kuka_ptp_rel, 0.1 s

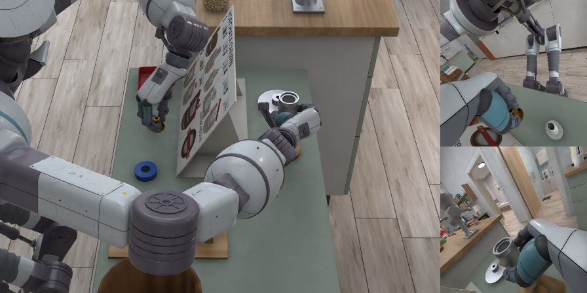R joints -46 142 64 100 126 -1 38, 800 80 898, -17 86 -49, 98 20 1, 41, tips 24 26 153, 30 87 154, 6 88 154. L joints 129 60 -98 130 123 -69 -70, 456 133 849, 0 -1 -100, 67 74 0, 11, tips 21 -41 153, 30 -74 154, 6 -71 154. Torso joints 293. Base. Camera 535 -1176 2013, 5 72 -70, 100 -7 0

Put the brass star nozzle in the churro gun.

R: PTP_REL {A1 0.32, A2 0.01, A3 -0.20, A4 0.14, A5 0.07, A6 0.10, A7 0.09}
R: GRIP(26.5)
L: PTP_REL {A1 1.71, A2 -0.78, A3 1.49, A4 -1.86, A5 2.41, A6 -1.82, A7 0.63}
L: GRIP(0.0)
L: SET_thumb({thumb_x 0.5, thumb_y -2.1, thumb_z -1.5})
L: SET_index({index_x 0.0, index_y 1.1, index_z -0.9})
SET_torso({t1 -1.1})
